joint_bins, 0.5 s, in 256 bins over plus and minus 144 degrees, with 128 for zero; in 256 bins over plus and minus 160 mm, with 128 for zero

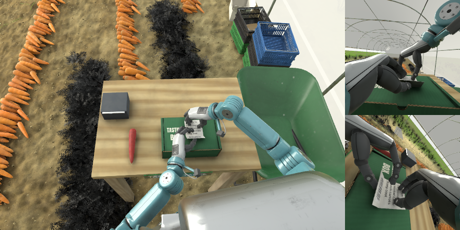R joints 51 19 -50 91 54 -70 -14, 502 -20 105, 4 1 -100, 45 89 2, 25, tips 15 27 124, 22 67 125, 4 67 125. L joints 3 15 -45 115 133 37 -76, 443 -3 117, 56 -65 -51, -82 -36 -45, 22, tips 15 -28 125, 21 -65 125, 4 -66 125. Torso joints 380. Base. Camera 76 132 929, 50 -6 -86, -6 -100 4

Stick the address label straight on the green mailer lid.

128 128 128 128 128 128 128 64 128 128 128 127 128 128 128 128 128 126 128 128 130 127 128 128 60 128 128 128 128 128 128 128 128 128 128 128 128 128
